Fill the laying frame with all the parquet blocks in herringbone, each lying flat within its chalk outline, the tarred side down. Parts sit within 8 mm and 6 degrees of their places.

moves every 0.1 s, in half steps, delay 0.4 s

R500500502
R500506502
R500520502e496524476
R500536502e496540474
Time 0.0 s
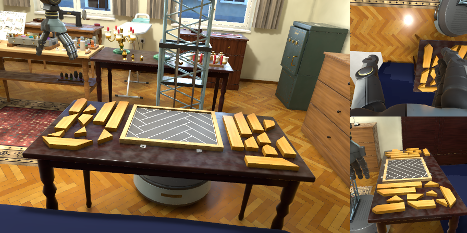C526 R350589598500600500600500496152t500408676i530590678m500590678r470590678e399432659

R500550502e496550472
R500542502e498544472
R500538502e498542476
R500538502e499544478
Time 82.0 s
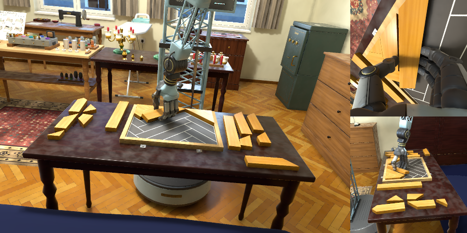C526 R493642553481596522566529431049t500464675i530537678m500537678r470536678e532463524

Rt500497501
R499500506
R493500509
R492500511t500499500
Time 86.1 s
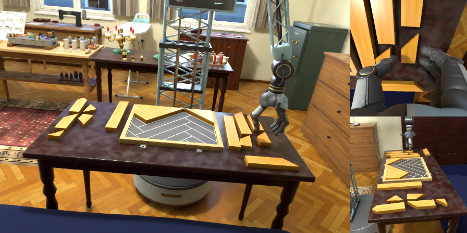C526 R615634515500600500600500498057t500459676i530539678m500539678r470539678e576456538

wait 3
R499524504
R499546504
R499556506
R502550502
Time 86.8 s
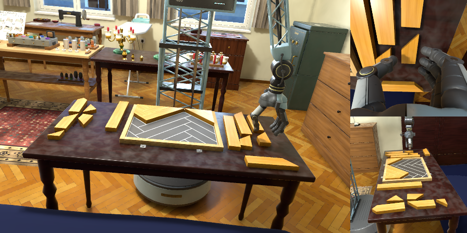C526 R615634516500600500600500498057t500459676i530539678m500539678r470539678e576456538

R499538504
R499522504t500502500i500498500m500498500r500499500
R499510504t500505500i500495500m500495500r500495500
R500506502m500494500
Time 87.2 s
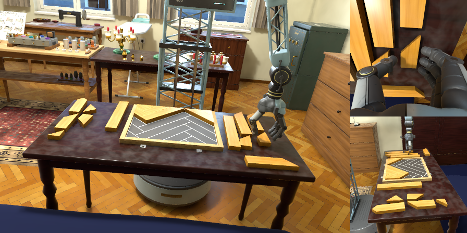C526 R615642516500600500600500498057t500459676i530539678m500539678r470539678e578463537

Rt500505500i500495500m500494500r500495500
Rt500505500i500496500r500495500
R499500504t500505499i500498500m500498499r500499500
Rt500511497i500496499m500495498r500496499
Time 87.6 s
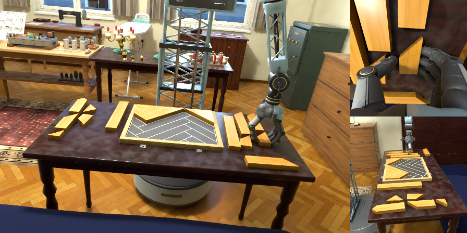C526 R615647516500600500600500498054t500460676i530537678m500538678r470538678e579468537

Rt500515496i500493498m500493498r500494498
hold
Rt500515496i500492498m500491498r500492498
hold
hold
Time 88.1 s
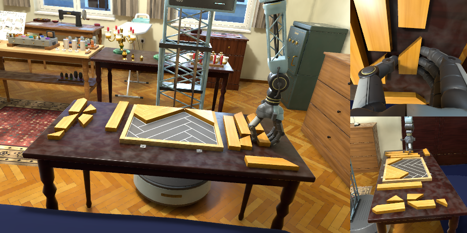C526 R615647516500600500600500498047t500464676i530534678m500534678r470534678e579469537

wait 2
R501484504
R499466504
R488446504
R473438506500498500500
R449444508500492498500
R423458514500488498500
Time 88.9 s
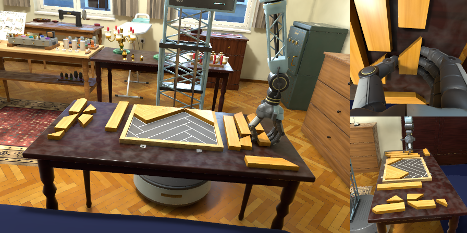C526 R615646516500600500600500498046t500464675i530534678m500534678r470534678e579468537

R395474517499486496500
R381484519501482496500
R374492520502480498500
R372494520502482498500
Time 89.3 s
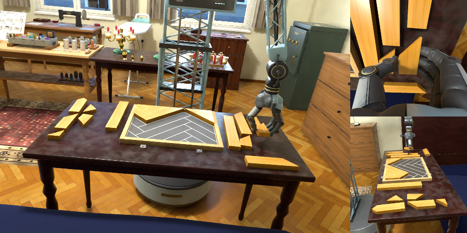C526 R607633517501600499600499502046t500464675i530534678m500534678r470534678e574451538

R374498524501482496500
R374498524501480496500
R375500526502480498500
R375502530504482497500
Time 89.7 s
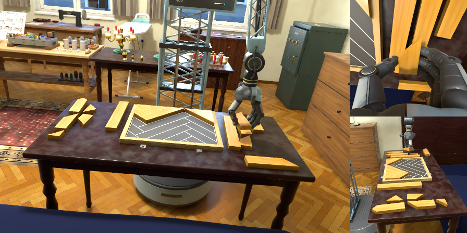C526 R585630519504600500599496513046t500464675i530534678m500534678r470534678e566445536

R375506532503482495500e351514465
R373506530503480495500e343516470
R375508532504480497500e336518475
R377508530504482497500e345518482
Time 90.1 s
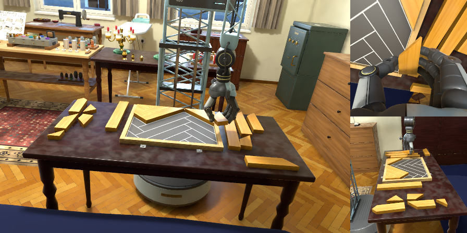C526 R558628523507600501596493527046t500464675i530534678m500534678r470534678e555443533

R375510526501482496500e397524488
R374510524501482496500e426528492
R374510524501482496500e438532494
R374510520499484496500e441532495
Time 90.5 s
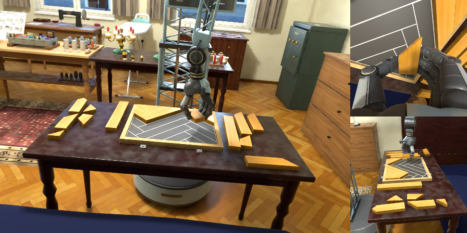C526 R531628526510599504591489541046t500464675i530534678m500534678r470534678e535443529

R371514518500482498500e457542495
R375514518502482498500e467548493
R385512516502484498500
R397512516502486498500
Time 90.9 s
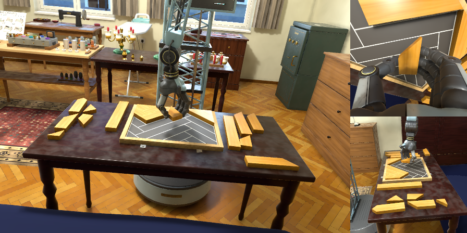C526 R505630529512599508584486553046t500464675i530534678m500534678r470534678e513446527

R423510512500488500500
R449506510500492500500
R475504506
hold
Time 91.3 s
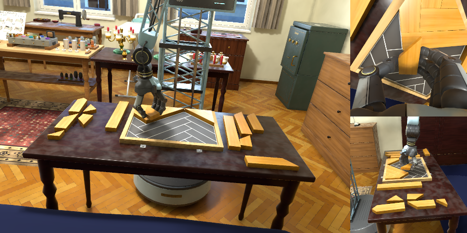C526 R478633533513599510576483563046t500464675i530534678m500534678r470534678e499452528

hold
hold
hold
hold
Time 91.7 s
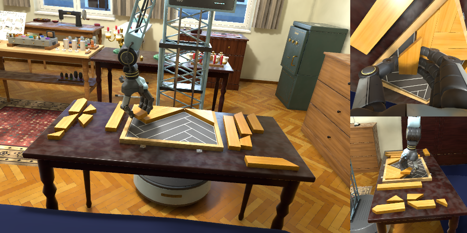C526 R466634534514598512572482567046t500464675i530534678m500534678r470534678e494456528

hold
hold
hold
R500518498
R499532496t500511498i500494499m500494499r500494499
